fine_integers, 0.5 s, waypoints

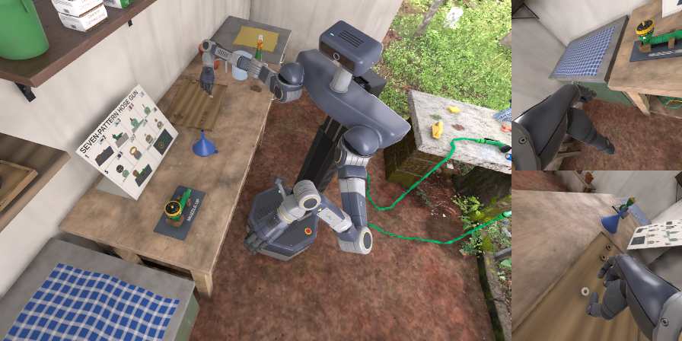R 268 -647 59, 0 1 -100, 51 86 1, 18, tips 17 24 106, 17 70 108, 6 44 74, -10 40 66, -22 40 60. L 490 275 173, 0 0 -100, -100 0 0, 96, tips 15 12 123, 21 -106 124, 4 -106 125, -13 -107 122, -28 -104 102. Base. Camera 749 499 982, -38 -47 -80, -86 50 11
26814,-64733,5875,8292,30283,163,1833,1691,2370,10648,1719,7007,10790,624,4399,7432,-993,3986,6622,-2150,3952,5995,48978,27451,17301,22204,-22204,-22,9600,1508,1201,12308,2108,-10567,12423,400,-10621,12530,-1253,-10690,12154,-2813,-10438,10222,0,0,0

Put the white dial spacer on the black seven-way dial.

26540,-65294,4419,8156,30349,32,1832,1695,2358,10653,1694,6971,10834,624,4401,7442,-996,3978,6618,-2131,3953,6002,48982,27482,17297,22206,-22204,-30,9600,1508,1201,12308,2108,-10567,12423,400,-10621,12530,-1253,-10690,12154,-2813,-10438,10222,-19,-5,0
